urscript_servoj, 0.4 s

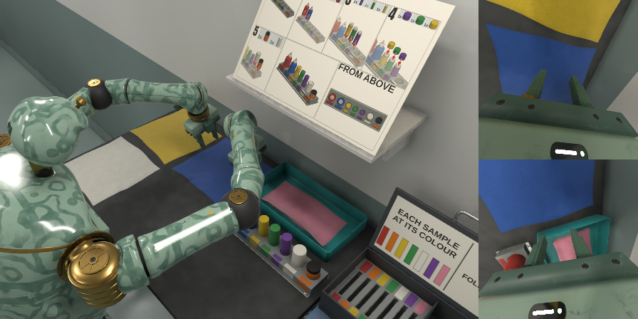R joints 111 19 -90 71 -129 101 -69, 677 -108 90, 25 0 -97, 97 0 25, 46. L joints 112 18 -92 71 114 -100 -6, 678 103 89, 26 1 -97, 97 0 26, 46. Torso joints 176. Base. Camera 4 -765 962, 51 55 -66, 73 -68 0
servoj([1.9335, 0.3399, -1.5628, 1.2467, -2.2598, 1.7703, -1.2072]) # right
rq_move(147) # right
servoj([1.9598, 0.3154, -1.6098, 1.2344, 1.9839, -1.7374, -0.1088]) # left
rq_move(148) # left
set_torso([0.176])
set_base([0.000, 0.000, 0.0000])

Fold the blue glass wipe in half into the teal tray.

servoj([1.9324, 0.3440, -1.5615, 1.2491, -2.2589, 1.7687, -1.2078]) # right
servoj([1.9603, 0.3107, -1.6104, 1.2308, 1.9848, -1.7387, -0.1075]) # left
set_base([0.000, 0.035, -0.0001])
